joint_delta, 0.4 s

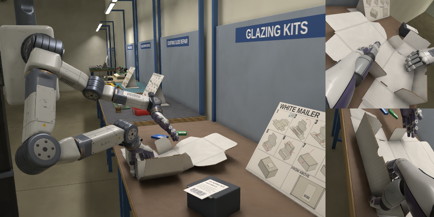R joints -19 34 -8 119 39 -55 -18, 377 -225 15, 3 1 -100, 81 59 3, 57, tips 17 12 124, 21 90 125, 4 79 124, -12 80 121, -27 82 109. L joints 56 4 -58 29 110 -77 -27, 552 -38 94, -73 -42 -54, -56 82 13, 29, tips 56 -103 75, 26 -141 100, 4 -153 102, -17 -145 98, -40 -123 86. Torso joints 846. Base. Camera -102 -1285 480, 48 86 -18, 87 -49 -3

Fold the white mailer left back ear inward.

R508497489479494493496501t498500501i500497501m500504501r500500500l500501500 L461520497570483542510500t500500500i501498497m500500500r500500500l500501501 T499 B500500500
